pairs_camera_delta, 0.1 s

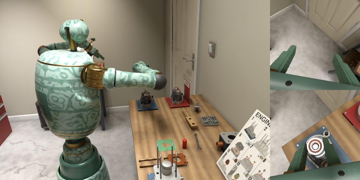R 77 -30 1536, 23 53 81, 95 6 -31, 33. L -291 -272 1776, 59 47 65, 61 26 -75, 79. Base. Camera 691, -6 -93 -37

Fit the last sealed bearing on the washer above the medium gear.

R: position x=+0 y=+1 z=+0 rotation rx=+0.1 ry=+0.1 rz=+0.1 grip=-33 | L: position x=+0 y=+0 z=+0 | base forward=+0 left=+0 turn_left=+0.0
